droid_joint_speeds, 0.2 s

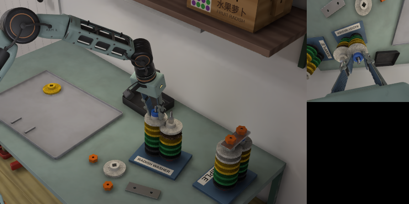R joints -9 45 -34 81 40 50 130, 673 -108 205, 28 5 -96, -21 98 -1, 32. Torso joints 424. Base. Camera -165 -939 1116, 57 57 -59, 71 -70 0

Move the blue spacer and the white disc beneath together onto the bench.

[-0.03, -0.08, -0.05, -0.04, -0.06, 0.11, 0.06, 1.00, 0.000, 0.000, 0.000, 0.00]
